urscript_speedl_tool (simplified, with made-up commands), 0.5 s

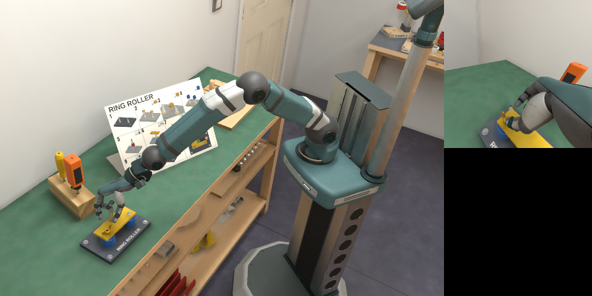R -285 1004 908, -11 89 -45, -98 -3 18, 15, tips 15 26 124, 15 68 125, 6 44 73. Base. Camera 1133, 4 62 79, 100 -7 0

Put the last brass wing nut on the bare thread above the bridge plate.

speedl(in_tool([-0.158, -0.074, -0.214, -0.14, 0.07, 0.30]), a=5)
rq_move(215)
set_thumb([0.000, 0.000, 0.000])
set_index([0.000, 0.000, 0.000])
set_middle([0.000, 0.000, 0.000])
set_base([0.000, 0.000, 0.000])
